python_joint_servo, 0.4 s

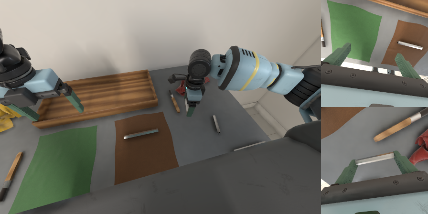R joints 98 48 -82 109 82 -91 -14, 465 -225 74, -1 1 -100, 96 -26 -1, 89. L joints 137 48 -104 115 -72 88 -116, 431 217 220, 0 0 -100, 0 -100 0, 110. Torso joints 452. Base. Head -14 52. Camera 160 -19 500, 60 -15 -78, -25 -97 0
right.servo_j([1.717, 0.835, -1.429, 1.902, 1.429, -1.594, -0.249])
right.gripper.move(0.089)
left.servo_j([2.398, 0.840, -1.822, 2.001, -1.257, 1.535, -2.024])
left.gripper.move(0.110)
torso.move(0.452)
base.move(0.000, 0.000, 0.000)
head.move(-0.250, 0.901)

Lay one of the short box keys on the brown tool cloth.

right.servo_j([1.717, 0.746, -1.438, 1.942, 1.424, -1.608, 0.140])
right.gripper.move(0.086)
left.servo_j([2.397, 0.840, -1.823, 2.001, -1.257, 1.534, -2.024])
